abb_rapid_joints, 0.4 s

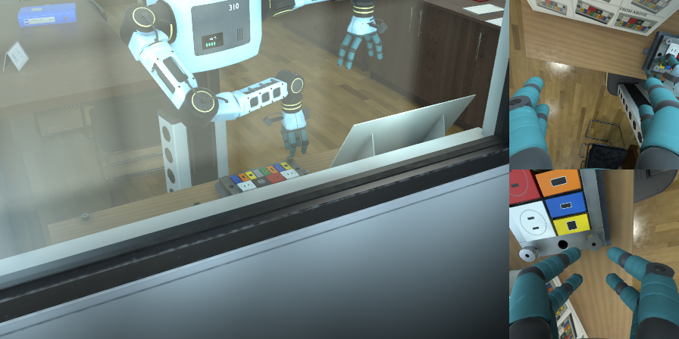R joints 47 -4 -89 89 -135 88 113, 285 139 88, 3 9 -100, -94 35 0, 29, tips 18 -23 131, 19 23 131, -19 23 131, -19 -22 131. L joints 118 98 -103 133 -83 103 -54, 322 361 337, 0 0 -100, 0 -100 0, 112, tips 19 66 131, 19 -66 131, -19 -66 131, -19 66 131. Torso joints 787. Base. Camera 1537 -896 966, -71 49 -51, 59 81 -3
T_ROB_R: MoveAbsJ [46.5,-4.4,-88.9,89.4,-135.4,88.4,112.8], vmax, fine, tool0;
T_ROB_R: g_MoveTo 29.2;
T_ROB_R: Set_thumb [18.4,-22.6,130.9];
T_ROB_R: Set_index [18.6,22.8,130.6];
T_ROB_R: Set_middle [-18.6,22.8,130.9];
T_ROB_R: Set_ring [-18.6,-22.4,130.7];
T_ROB_L: MoveAbsJ [117.6,97.6,-102.7,132.6,-82.5,103.1,-53.7], vmax, fine, tool0;
T_ROB_L: g_MoveTo 111.7;
T_ROB_L: Set_thumb [18.6,66.1,131.0];
T_ROB_L: Set_index [18.6,-66.1,131.1];
T_ROB_L: Set_middle [-18.6,-66.1,131.0];
T_ROB_L: Set_ring [-18.6,66.1,131.0];
Set_torso [787.2];
Set_base [0.0,0.0,0.0];

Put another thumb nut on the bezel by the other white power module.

T_ROB_R: MoveAbsJ [46.8,-4.5,-88.5,89.9,-135.0,89.1,112.9], vmax, fine, tool0;
T_ROB_R: g_MoveTo 29.4;
T_ROB_R: Set_thumb [18.8,-22.5,131.2];
T_ROB_R: Set_index [18.6,22.7,130.7];
T_ROB_R: Set_middle [-18.6,22.4,130.7];
T_ROB_R: Set_ring [-18.6,-23.3,130.7];
